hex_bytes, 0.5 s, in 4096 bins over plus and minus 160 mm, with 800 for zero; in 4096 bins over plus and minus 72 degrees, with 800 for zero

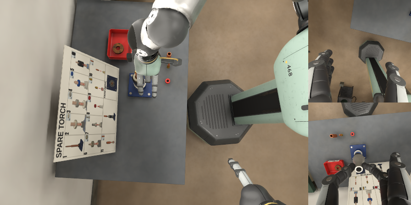R -19 592 192, 0 100 0, -6 0 -100, 14, tips 0 -19 145, 23 83 144, 0 12 146, -23 78 145. L 234 535 -179, 0 100 0, -9 0 100, 126, tips 0 76 145, 23 -74 147, 0 -74 147, -23 -74 147. Base. Camera 880, 0 99 14, 100 0 0

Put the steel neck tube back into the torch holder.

5867747CD800800800FFF8008008008008008008008008008008008008067FD803800800800000800800800800800800800800800800800800800800800
